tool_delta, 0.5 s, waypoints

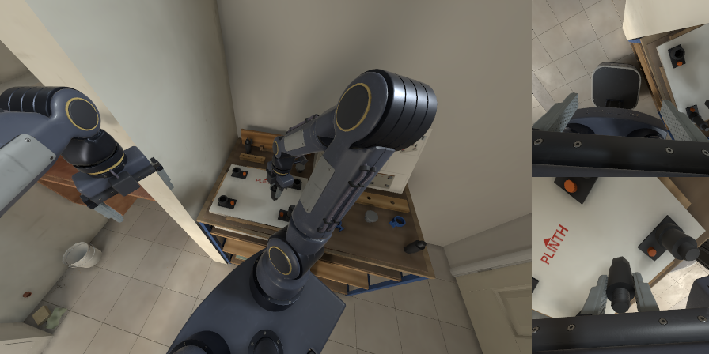R 37 591 389, -12 99 -7, 49 0 -87, 32. L -285 361 214, 0 100 0, 69 0 73, 110. Base. Head -46 52. Camera 727, 0 79 61, 100 0 0

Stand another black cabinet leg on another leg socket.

R337412512499499490492 L500500500500500500500 B500500500 E500500
